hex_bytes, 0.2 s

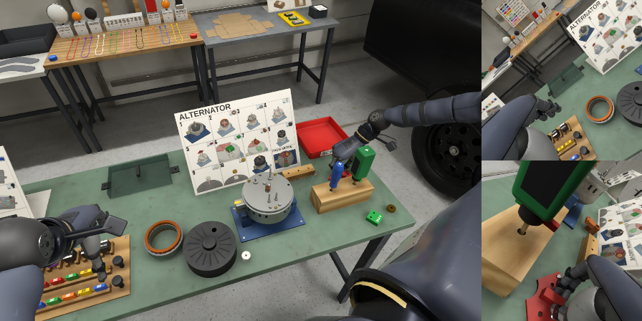R 340 780 696, 0 100 0, -96 0 -28, 8, tips 15 35 124, 23 58 125, 6 58 125, -10 43 56, -22 42 51. L -283 481 254, 0 100 0, 25 0 -97, 96, tips 15 12 123, 21 -106 124, 4 -106 125, -13 -107 122, -28 -104 102. Base. Camera 804, -3 71 70, 100 4 0

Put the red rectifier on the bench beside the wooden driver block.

800800800800800800FFF7E670486881A89983880888483D800800800800800800800800800800800800000800800800800800800800800800800800800800800800800800800
